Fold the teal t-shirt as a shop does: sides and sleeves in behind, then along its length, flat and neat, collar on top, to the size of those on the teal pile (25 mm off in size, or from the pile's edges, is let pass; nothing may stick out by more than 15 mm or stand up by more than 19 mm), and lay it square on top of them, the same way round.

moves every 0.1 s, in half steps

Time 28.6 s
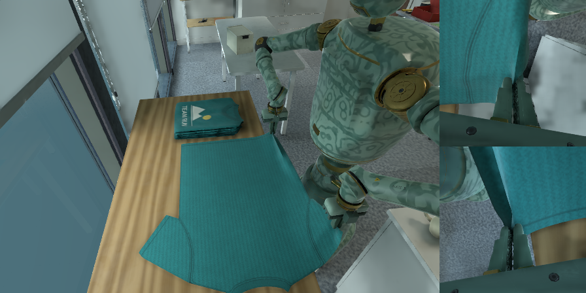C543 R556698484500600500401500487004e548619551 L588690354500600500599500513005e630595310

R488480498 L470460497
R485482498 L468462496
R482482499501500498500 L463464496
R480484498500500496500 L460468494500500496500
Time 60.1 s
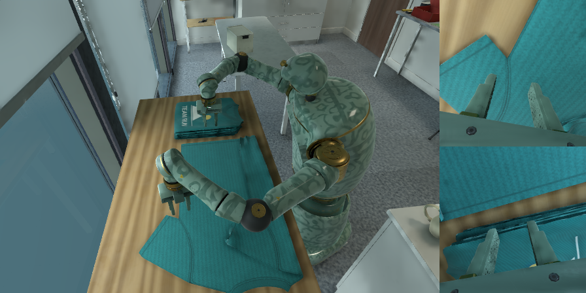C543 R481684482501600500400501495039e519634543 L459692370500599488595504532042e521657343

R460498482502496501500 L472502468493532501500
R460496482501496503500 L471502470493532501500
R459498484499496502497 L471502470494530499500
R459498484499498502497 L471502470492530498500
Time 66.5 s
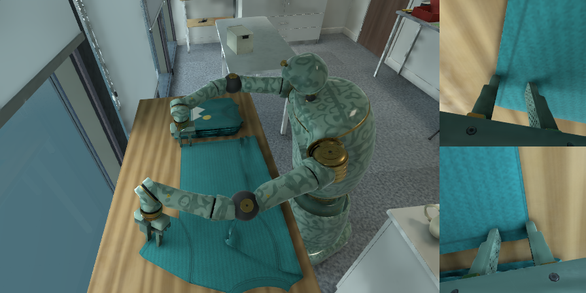C543 R450706472499600500401499487035e509647514 L437706348488597477590501457036e515665356

R500504500 L502504501
hold
hold
hold
R502504501500500500495 L503504499499500497495
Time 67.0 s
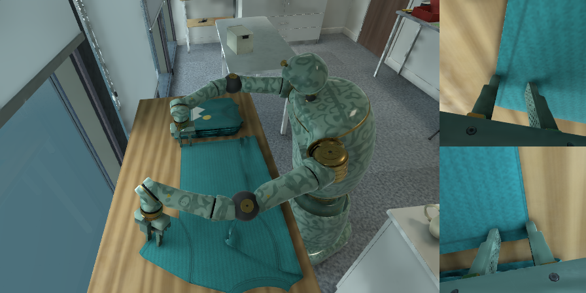C543 R450706472500600500401500487035e509647514 L437706349488597477590501457036e515665356

R504504500500500500490 L504504497499500497490
R504504500 L504504497
R504504500500500500497 L504504497500500500496
L506504497
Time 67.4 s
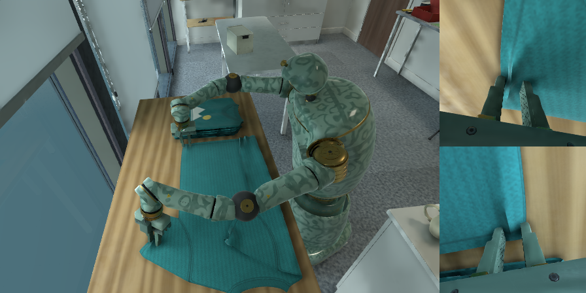C543 R451706472500600500401500487022e509647515 L438706348489597477590500457022e515665356

R504504500500500500495 L506504497500500500495
R506504501
R503504502500500500496 L504504497500500500496
R503504502 L505504496
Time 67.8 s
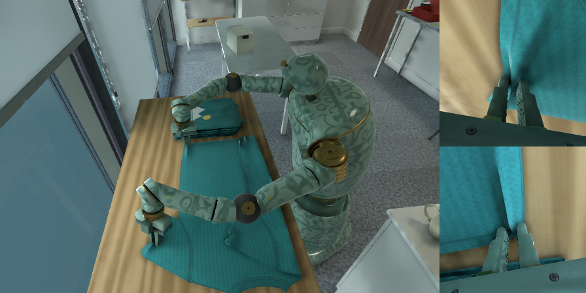C543 R452706472500600500401500487013e509647516 L439706348488597477590501457013e516666354

R503504502500500500496 L505504496499500497496
R506504501 L505504496
R506504501500500500497 L504504497500500500497
L506504497
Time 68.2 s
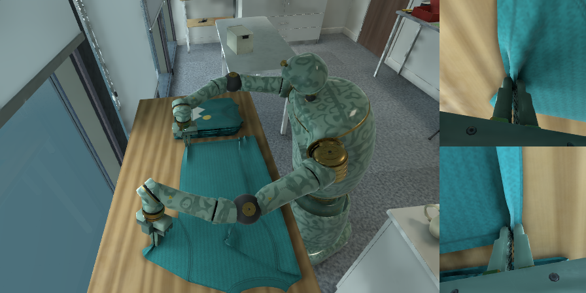C543 R453706473500600500401500487005e509647517 L439706348488597477590501457005e517667354

R504504500 L506504497
R506504501 L505504498
L504504497
R503504502500502500490 L504504497
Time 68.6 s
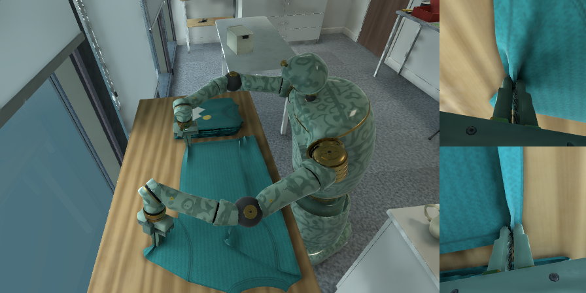C543 R454706473500600500401500487005e509647518 L440706347488597477590501457005e518667352

hold
hold
hold
R502496501 L505494498498500499500
R503490502 L507484499496500500500
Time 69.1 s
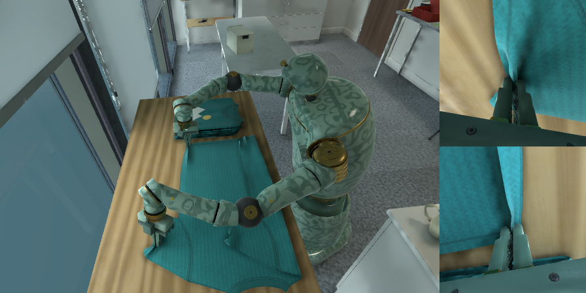C543 R454706473499600500401499487004e509647518 L440706347488597477590501457005e518667352

R503486502 L507476499493500501500
R504486500 L504470500490500501500
R503488499 L504464500487498502500
R502486501 L506460501485498503500
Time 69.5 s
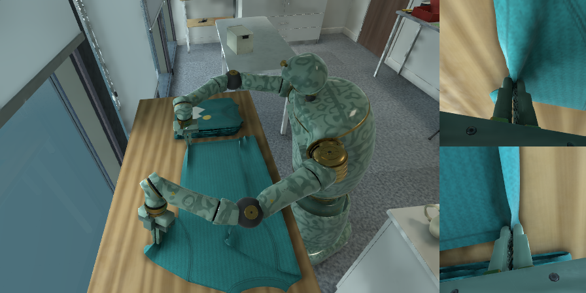C543 R454704473500600500401500487003e510645519 L442700347488595470591498458005e518666351

R503484502 L511454501482496504500
R506482501 L514450503482496504500
R507484499501500503500 L517452503482494504500
R509484500499500506500 L520454502484494507500
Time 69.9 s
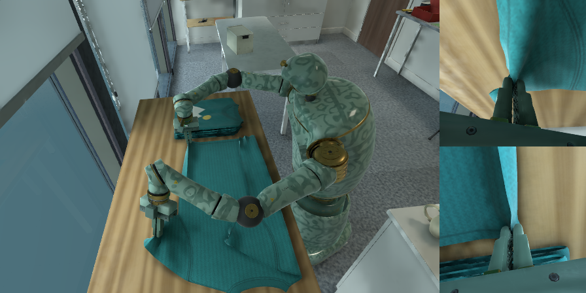C543 R455700473499600500401499487003e510643520 L444690347486590458592496461005e518663350

R508484502498500508500 L523456504485494510500e511476476
R510484503499500506500e505500524 L526456503485492510500e514464471
R511486501499500506500 L529458502488492509500e514458471
R511488501498500508500 L530462503488490509500e516454472
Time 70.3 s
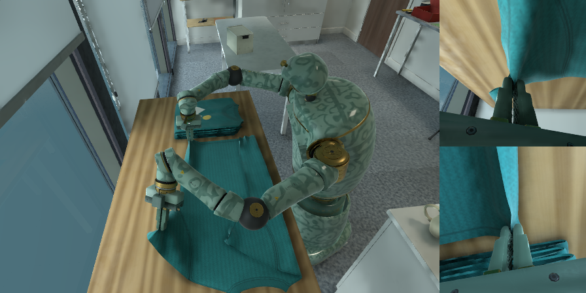C543 R457698473494600499401494488003e511642525 L449681348482583448594499466005e521657344

R512486502500500509500 L534464505488490509500e516448475
R514488503500500509500 L538464505488490509500e520446477
R513488501499500506500 L540468506490490510500e521444479
R515490502499500506500 L541470505491488511500e520442484
